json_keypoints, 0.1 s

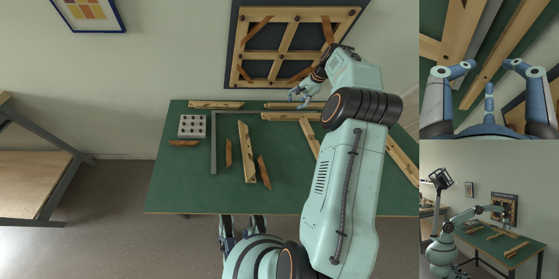R 636 -250 50, 14 1 -99, 99 0 14, 54, tips 0 -35 146, 30 18 146, -30 18 146. Base. Camera 49 211 560, 55 1 -83, 1 -100 0
{"arm": {"points": [619.6, -250.8, 169.1, 599.3, -249.9, 45.1, 672.9, -249.6, 55.3], "thumb": [0.0, -35.2, 146.4], "index": [30.4, 17.6, 146.2], "middle": [-30.2, 17.8, 146.5]}, "base": [0.0, 0.0, 0.000]}

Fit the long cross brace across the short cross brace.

{"arm": {"points": [628.5, -243.3, 164.1, 608.5, -243.0, 40.1, 681.5, -242.4, 50.3], "thumb": [0.0, -35.1, 146.3], "index": [30.3, 18.0, 146.2], "middle": [-29.7, 17.8, 146.2]}, "base": [-0.1, -0.1, 0.000]}
